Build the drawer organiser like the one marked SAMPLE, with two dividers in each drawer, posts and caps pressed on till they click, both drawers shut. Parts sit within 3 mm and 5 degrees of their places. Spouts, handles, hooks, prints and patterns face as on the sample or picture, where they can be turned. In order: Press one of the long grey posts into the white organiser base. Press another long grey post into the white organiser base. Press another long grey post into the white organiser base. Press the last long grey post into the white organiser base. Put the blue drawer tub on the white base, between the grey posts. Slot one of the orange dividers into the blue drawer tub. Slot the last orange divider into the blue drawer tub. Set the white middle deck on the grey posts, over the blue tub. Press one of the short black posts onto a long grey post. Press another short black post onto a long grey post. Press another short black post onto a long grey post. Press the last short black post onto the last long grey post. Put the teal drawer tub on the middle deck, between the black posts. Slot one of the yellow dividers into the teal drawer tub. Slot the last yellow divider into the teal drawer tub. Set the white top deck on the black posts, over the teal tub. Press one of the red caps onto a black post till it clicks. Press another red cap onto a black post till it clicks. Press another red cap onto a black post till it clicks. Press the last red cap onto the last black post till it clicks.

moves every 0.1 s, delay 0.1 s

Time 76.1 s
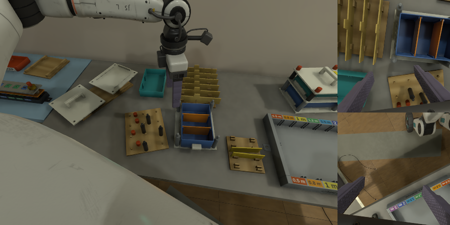C551 R624571236500600500431500573128e621529165 L501599350500600500522500402094e429520330 E529552

L451500534500482500500e471501491
L451500534500483501500
L452500534501483501500
L451500534501482501500
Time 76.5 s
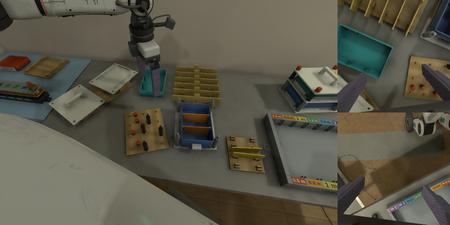C551 R624571236500600500431500573128e621529166 L479599365500600499548499412124e415522327 E529552

L451501534500482501500
L451502534500483500500
L453504533501483500500
L454506532501483501500
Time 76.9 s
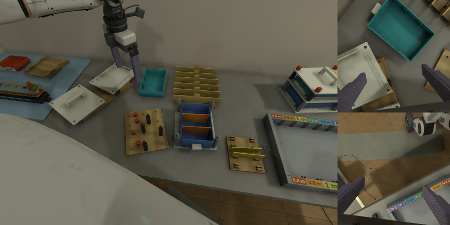C551 R624571236500600500431500573128e621529165 L457599381501600499570499429124e409524324 E529552

L460508529501485501500
L468511523500489501500e508503504
L479513515501493501500
L490513508501496500500
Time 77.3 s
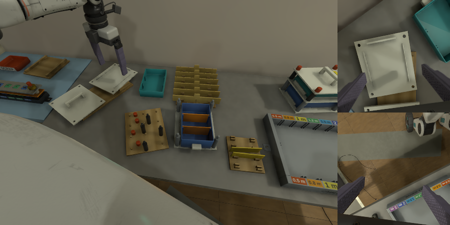C551 R624571236500600500431500573128e621529166 L441602392500600499583499445124e410527325 E529552

L497510503
hold
hold
hold
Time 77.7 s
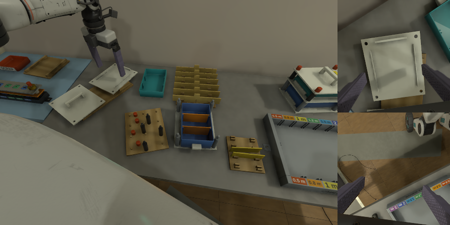C551 R624571236500600500431500573128e621529166 L437607395500600500586499449124e411528325 E529552

hold
L501509499
L502518498
L502520498
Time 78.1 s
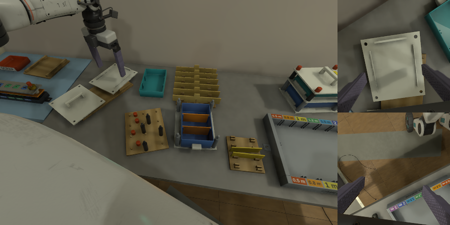C551 R624571236500600500431500573128e621529166 L437608395500600500586500449124e411529325 E529552

L501516499
L500508500
hold
hold
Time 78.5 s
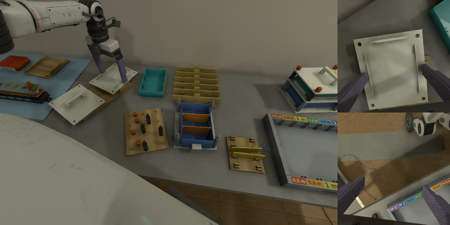C551 R624571236500600500431500573128e621529166 L437615394500600500586500449124e411531326 E529552

L500500500500500500492
hold
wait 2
L500500500500500500492
L500500500500500500492
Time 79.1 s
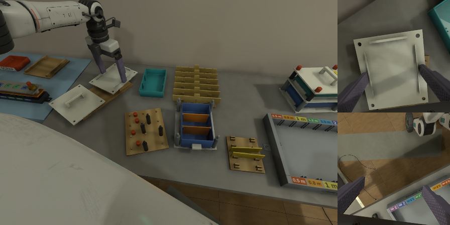C551 R624571236500600500431500573128e621529166 L437615394500600500586500449116e411531326 E529552

L500500500500500500492
L500500500500500500492
hold
L500500500500500500492
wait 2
L500490500
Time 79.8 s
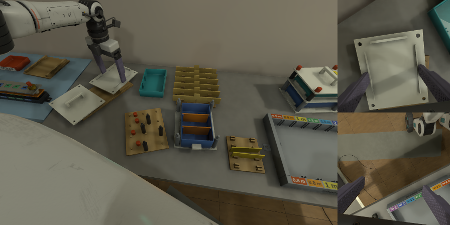C551 R624571236500600500431500573128e621529166 L437615394500600500586500449109e411531326 E529552

L501479499
L507467492500498500500
L515460483500496500500
L524464471500493500500
